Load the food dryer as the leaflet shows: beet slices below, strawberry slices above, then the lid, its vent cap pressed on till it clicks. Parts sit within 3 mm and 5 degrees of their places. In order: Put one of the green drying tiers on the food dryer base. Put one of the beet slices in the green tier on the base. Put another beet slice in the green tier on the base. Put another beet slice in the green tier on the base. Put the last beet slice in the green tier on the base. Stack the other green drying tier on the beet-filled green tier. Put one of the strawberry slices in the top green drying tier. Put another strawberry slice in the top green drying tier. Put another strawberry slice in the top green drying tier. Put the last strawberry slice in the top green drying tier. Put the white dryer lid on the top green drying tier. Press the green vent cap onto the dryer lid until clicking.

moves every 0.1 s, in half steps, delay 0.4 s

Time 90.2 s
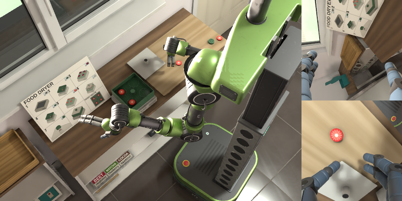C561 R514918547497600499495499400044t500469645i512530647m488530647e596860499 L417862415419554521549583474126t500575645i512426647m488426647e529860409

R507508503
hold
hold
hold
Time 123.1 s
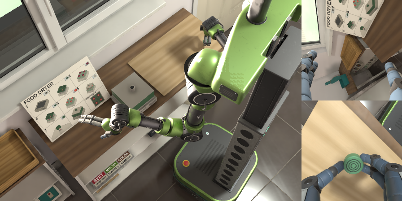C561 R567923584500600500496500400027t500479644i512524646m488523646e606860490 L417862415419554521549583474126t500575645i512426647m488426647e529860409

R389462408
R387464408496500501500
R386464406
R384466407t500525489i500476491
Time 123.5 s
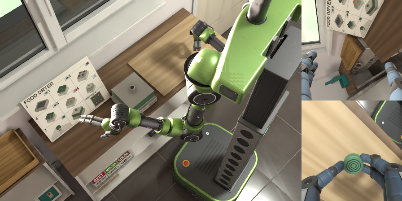C561 R550916570500600500496500400027t500479644i512524646m488523646e608859490 L417862415419554521549583474126t500575645i512426647m488426647e529860409

R384468407496500501500
R384468407
R384470407
R384470407496500501500
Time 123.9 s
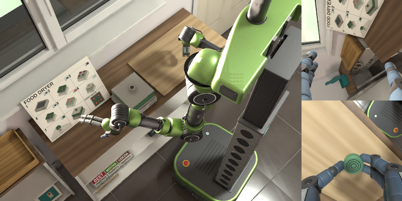C561 R533911556500600499496499400027t500479644i512524646m488523646e606860495 L417862415419554521549583474126t500575645i512426647m488426647e529860409

R384472407
R386472406
R386474406
R386474406496500501500
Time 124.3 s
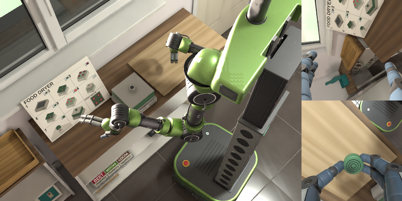C561 R515906541500600498496498400027t500479644i512523646m488523646e596860499 L417862415419554521549583474126t500575645i512426647m488426647e529860409

R386476406
R386476406
R386478406
R386480406498500502500
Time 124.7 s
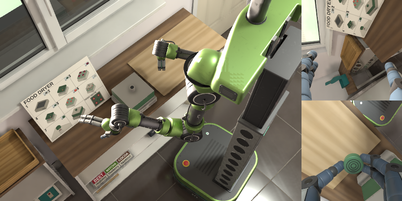C561 R497902527500600497496497400027t500479644i512523646m488523646e581858500 L417862415419554521549583474126t500575645i512426647m488426647e529860409

R391484410
R398486415
R416490430
R435492445
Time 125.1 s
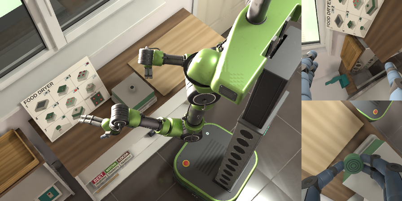C561 R479899512500600496496496400027t500479644i512523646m488523646e564852497 L417862415419554521549583474126t500575645i512426647m488426647e529860409

R462494465
R481496483
R495498495498500500500
hold
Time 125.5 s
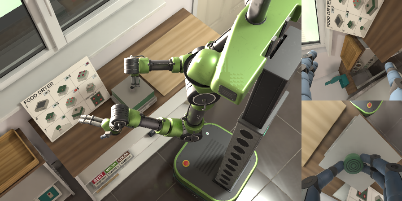C561 R462897499500600496496496400027t500479644i512523646m488523646e548843492 L417862415419554521549583474126t500575645i512426647m488426647e529860409

R502498500
hold
hold
hold
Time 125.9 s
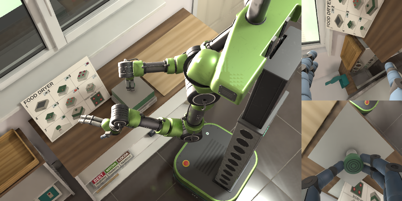C561 R457896494500600495496495400027t500479644i512523646m488523646e543839490 L417862415419554521549583474126t500575645i512426647m488426647e529860409

R504498501
Rt500524490i500476490
hold
R504498501
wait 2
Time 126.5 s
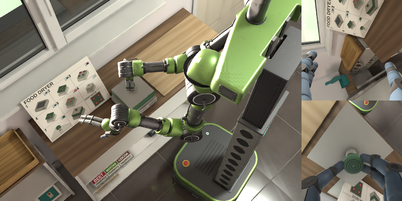C561 R457896494500600495496495400027t500479644i512523646m488523646e542839490 L417862415419554521549583474126t500575645i512426647m488426647e529860409

R504508501502500502500
R504518501504500501500
R504524501
R504524499
R502520500
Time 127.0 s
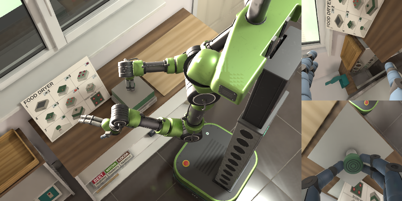C561 R457896494500600495496495400027t500479644i512523646m488523646e543839490 L417862415419554521549583474126t500575645i512426647m488426647e529860409

R502518500
R502518500
R502520500
R504520499
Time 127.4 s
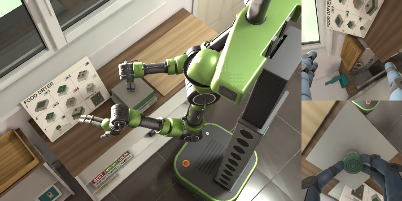C561 R457900495500600497496497400027t500479644i512523646m488523646e543839490 L417862415419554521549583474126t500575645i512426647m488426647e529860409

R504518499
R504518501
R504520501
R504520501
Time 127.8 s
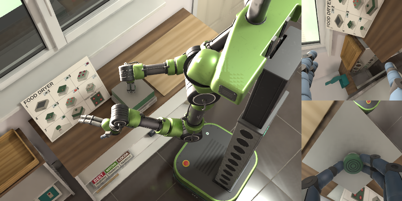C561 R457903495500600497496497400027t500479644i512523646m488523646e543839490 L417862415419554521549583474126t500575645i512426647m488426647e529860409

R504518501
R504510501t500527487i500479493m500478492
R504502501
R504498501
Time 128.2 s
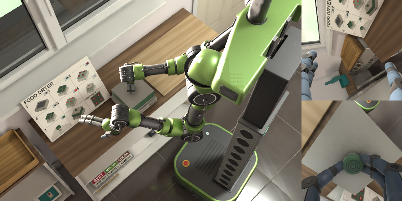C561 R457904495499600497496497400027t500478644i512523645m488522646e542838489 L418862415419554521549583474126t500575645i512426647m488426647e529860409

R504492501
hold
hold
hold
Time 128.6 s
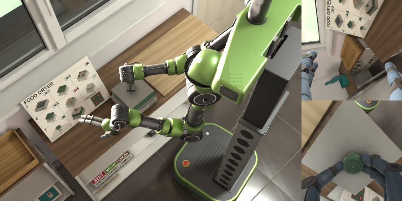C561 R457904495499600497496497400027t500479644i512523645m488523646e542838490 L417862415419554521549583474126t500575645i512426647m488426647e529860409

hold
R504496499
hold
hold
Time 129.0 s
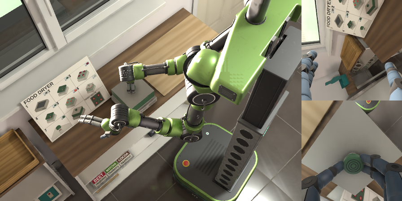C561 R457903495500600497496497400027t500479644i512523646m488523646e543839490 L417862415419554521549583474126t500575645i512426647m488426647e529860409

R502500500
R502502500t500520492i500483494m500482494
Rt500507498i500494499m500494499
R504498501t500499500i500501500m500501500
Rt500498500i500502500m500502500
R504496501t500498500i500503500m500503500
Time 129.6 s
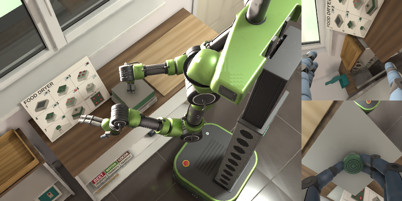C561 R457903495500600497496497400027t500479644i512523646m488523646e543839490 L417862415419554521549583474126t500575645i512426647m488426647e529860409

R502480500t500497500i500504500m500503500
R506458499t500495500i500504500m500504500
R515426494502496500500t500486501i500512500m500512500
R532402487502488500500t500483501i500514500m500515500
R555394477504480499500
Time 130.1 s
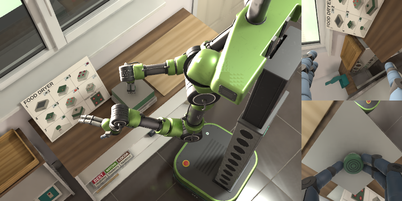C561 R458903495500600497496497400034t500476644i512527646m488527646e543839490 L417862415419554521549583474126t500575645i512426647m488426647e529860409

R574400470504474499500
R578422468504476499500t500497500
R570446471504480499500
R548470481
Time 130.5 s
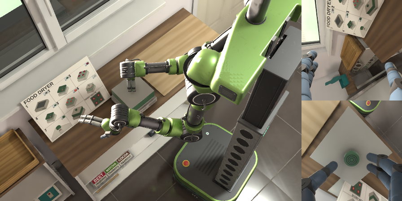C561 R460892494500600497499497400061t500461645i512539646m488539647e545840489 L417862415419554521549583474126t500575645i512426647m488426647e529860409

R527486490
hold
hold
hold
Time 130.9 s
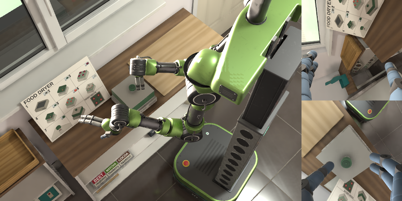C561 R470880489499600499511500401069t500457645i512542646m488543646e554846488 L417862415419554521549583474126t500575645i512426647m488426647e529860409

hold
hold
hold
hold
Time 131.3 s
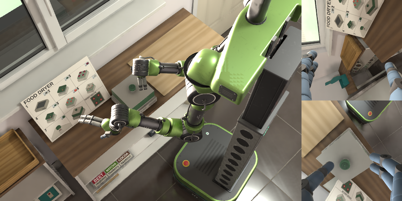C561 R472879488500600500513500401069t500456645i512542646m488543646e556848487 L417862415419554521549583474126t500575645i512426647m488426647e529860409

hold
hold
hold
hold
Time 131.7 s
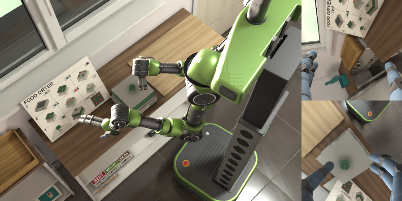C561 R473879488500600500513500401069t500456645i512542646m488543646e556848487 L417862415419554521549583474126t500575645i512426647m488426647e529860409

hold
hold
hold
hold
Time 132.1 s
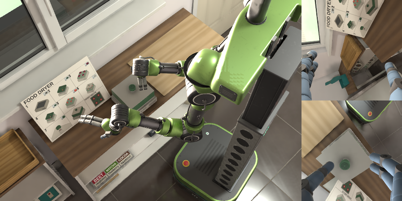C561 R472879488500600500513500401069t500456645i512542646m488543646e556848487 L417862415419554521549583474126t500575645i512426647m488426647e529860409

done
